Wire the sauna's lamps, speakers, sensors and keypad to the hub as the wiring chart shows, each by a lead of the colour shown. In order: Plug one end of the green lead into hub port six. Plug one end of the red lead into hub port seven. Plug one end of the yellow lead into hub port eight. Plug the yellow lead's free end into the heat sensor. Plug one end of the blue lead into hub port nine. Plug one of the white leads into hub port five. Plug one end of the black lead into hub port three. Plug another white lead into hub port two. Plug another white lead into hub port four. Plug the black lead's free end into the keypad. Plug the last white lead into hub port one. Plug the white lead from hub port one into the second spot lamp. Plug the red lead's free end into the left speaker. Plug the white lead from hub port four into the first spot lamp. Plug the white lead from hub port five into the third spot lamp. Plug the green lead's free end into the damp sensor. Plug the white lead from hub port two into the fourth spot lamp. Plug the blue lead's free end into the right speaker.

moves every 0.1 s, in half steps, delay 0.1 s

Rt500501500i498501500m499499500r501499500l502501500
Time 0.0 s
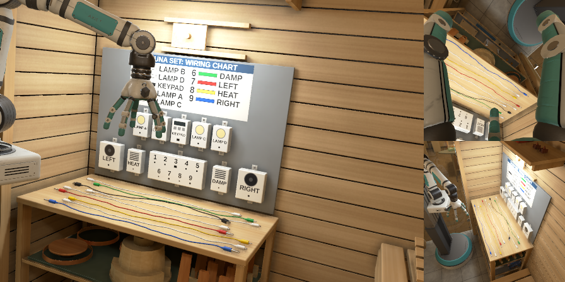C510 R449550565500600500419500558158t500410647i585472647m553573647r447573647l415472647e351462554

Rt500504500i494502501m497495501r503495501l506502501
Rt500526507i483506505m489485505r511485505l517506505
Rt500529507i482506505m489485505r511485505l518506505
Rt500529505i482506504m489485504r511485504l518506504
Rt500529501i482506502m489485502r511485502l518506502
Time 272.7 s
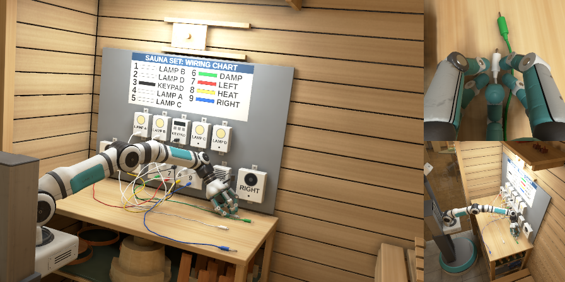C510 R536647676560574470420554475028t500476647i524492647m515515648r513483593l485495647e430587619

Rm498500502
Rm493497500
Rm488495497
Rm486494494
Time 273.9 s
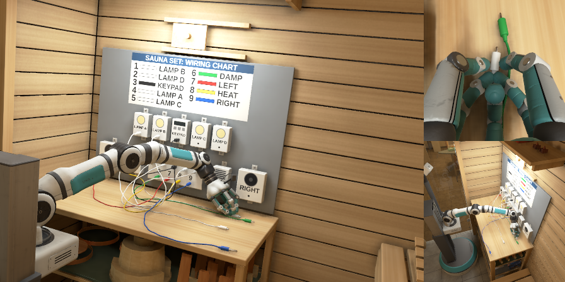C510 R536647676560574470420554474019t500476647i524492647m506497643r513483593l494499645e431587619

Rm495498497
Rm495505500
Rm497508502
hold
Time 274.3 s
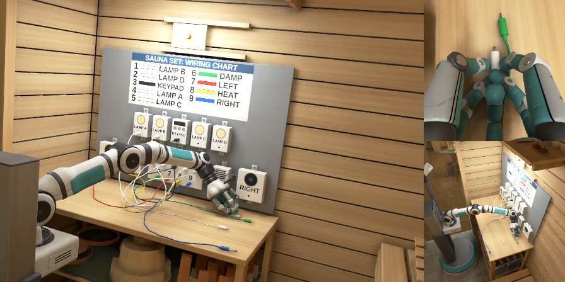C510 R536647676560574470420554474018t500476647i524492647m504496641r513483593l495503644e431587619

Rm497506502
hold
hold
Rm493500496l513499492
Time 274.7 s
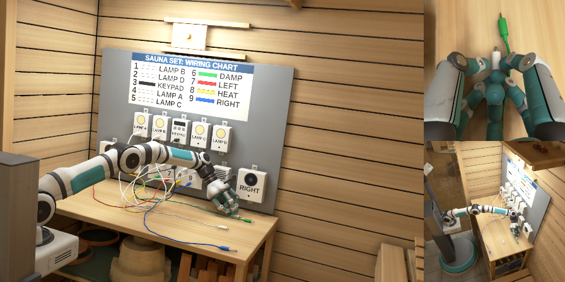C510 R536647676560574470420554474017t500476647i524492647m504497641r513483593l495504644e431587619

Rm492498495l511498493
Rm492498495l509498494
Rm493500495
Rm494501496l507497495
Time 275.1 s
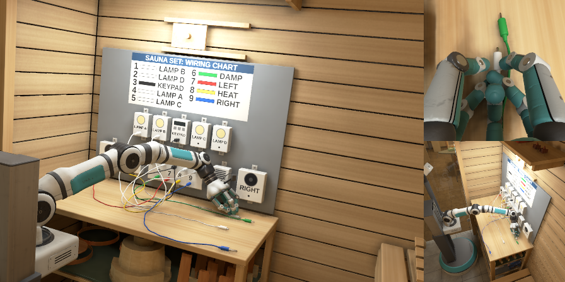C510 R536647676560574470420554474020t500476647i524492647m500491634r513483593l498505641e431587619

Rm495502497l507497495
Rl507497494
Rl507498494
Rl508498494
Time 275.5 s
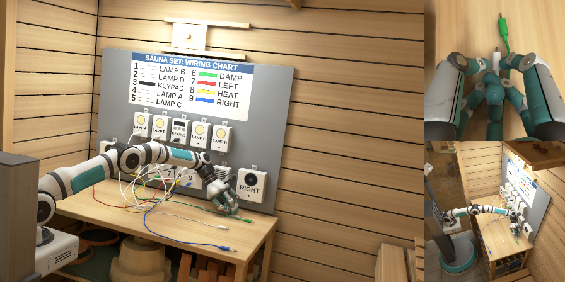C510 R536647676560574470420554474021t500476647i524492647m498490630r513483593l499504639e431587619

Rl509499493
hold
Rt500501499l509499493
Rt500502499m501509508l493493507
Rt500502499m504514511l489492507
